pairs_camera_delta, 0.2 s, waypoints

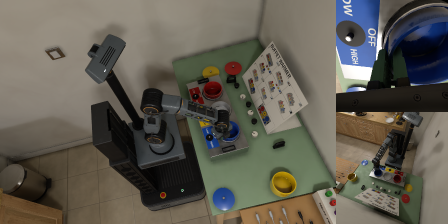R 285 125 1362, 17 48 86, 83 -54 14, 8. Base. Camera 2240, -17 -49 -86

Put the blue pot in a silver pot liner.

position x=+0 y=+0 z=+0 rotation rx=+0.0 ry=-0.3 rz=+0.2 grip=-8 | base forward=+0 left=+0 turn_left=+0.0
